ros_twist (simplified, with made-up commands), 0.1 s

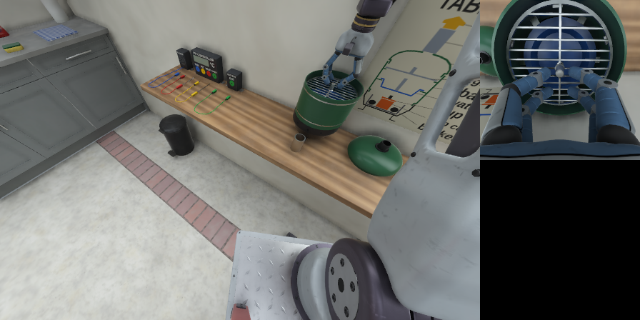R 852 -64 240, 0 1 -100, 48 88 1, 26, tips 18 -21 146, 18 21 147, -18 20 147, -18 -20 147. Camera 248 199 559, 56 7 -82, 13 -99 0

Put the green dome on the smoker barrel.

twist: {linear: {x: -0.019, y: -0.023, z: 0.174}, angular: {x: 0.00, y: 0.00, z: 0.00}}
gripper: {position: 0.041}
thumb: {thumb_x: 0.000, thumb_y: -0.043, thumb_z: 0.010}
index: {index_x: 0.000, index_y: 0.041, index_z: 0.000}
middle: {middle_x: 0.000, middle_y: 0.038, middle_z: 0.000}
ring: {ring_x: 0.000, ring_y: -0.038, ring_z: 0.000}
